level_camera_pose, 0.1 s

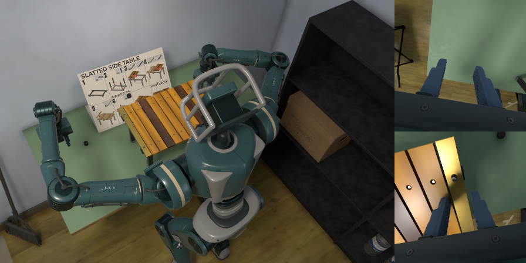R 119 1187 1106, -1 100 1, 85 0 52, 33. L -436 1143 733, 0 100 -1, 84 1 55, 42. Base. Camera 1416, 6 81 59, 100 -7 0
R530797527499600501585500552033 L391786433500600499584501555042 B500500500

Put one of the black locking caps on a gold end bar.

R530795527500600500586500552033
